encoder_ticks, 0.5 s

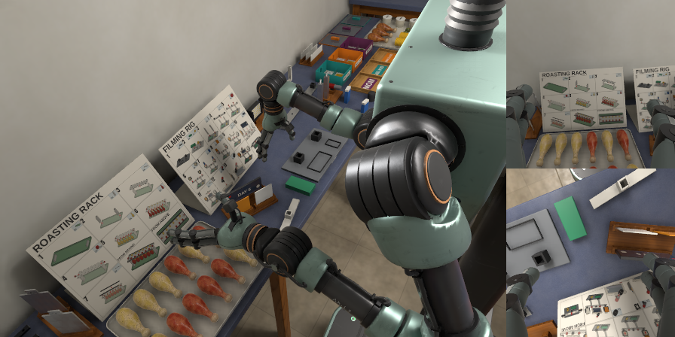R joints 19 -3 90 -3 -109 -71, 510 -217 203, -1 0 -100, 33 94 0, 120, tips 0 -69 146, 12 68 147, -12 68 147. L joints -36 10 139 0 -23 92, 453 238 383, 98 -7 -18, -10 -99 -11, 126, tips 0 75 145, 12 -74 147, -12 -74 147. Torso joints 930. Base. Camera 38 572 1000, 43 -58 -69, -86 -50 -11
2260,2010,3071,2009,810,1244,120,0,-69,146,12,68,147,-12,68,147,1640,2162,3630,2045,1783,3095,126,0,75,145,12,-74,147,-12,-74,147,930,0,0,2048

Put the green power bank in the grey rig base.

2167,2034,3056,2033,919,1599,107,0,-61,147,12,60,147,-12,60,147,1641,2161,3629,2046,1783,3093,126,0,75,145,12,-74,147,-12,-74,147,930,0,0,2048
